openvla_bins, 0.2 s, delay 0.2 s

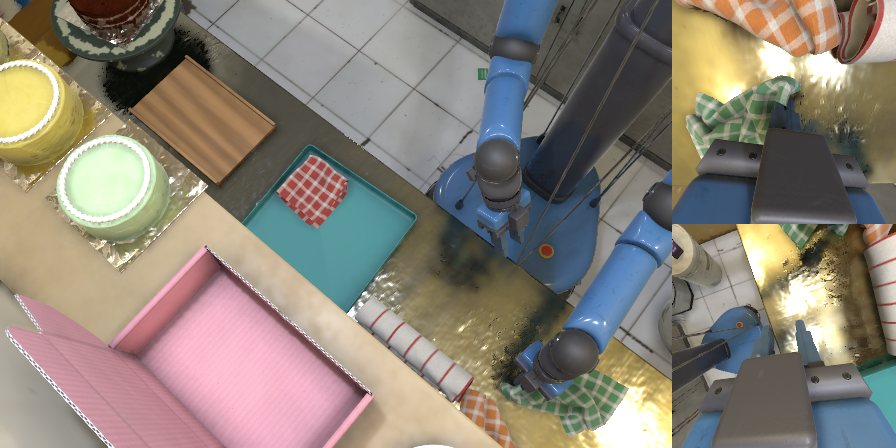R 343 37 1131, 31 66 69, -77 60 -23, 33. L 381 321 1156, -9 47 88, -60 -73 33, 2. Base. Camera 2078, -5 -33 -94

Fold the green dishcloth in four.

128 128 128 128 128 128 90 128 128 128 130 128 128 93 128 128 128
